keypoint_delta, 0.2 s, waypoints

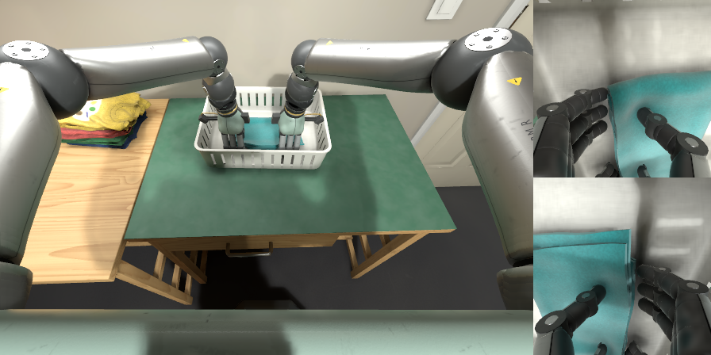R 56 561 532, -13 98 12, 14 14 -98, 37, tips 0 -29 145, 23 26 147, 0 26 147, -23 27 147. L -88 560 532, 13 99 12, 14 -14 98, 35, tips 0 27 145, 23 -25 147, 0 -25 147, -23 -25 147. Base. Head 0 55. Camera 594, 0 82 57, 100 0 0

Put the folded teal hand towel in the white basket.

R501501499497499512502501481t500490499i500508500m500508500r500508500 L500501498502498513498502484t500509500i500492500m500492500r500492500 B500500500 E500499
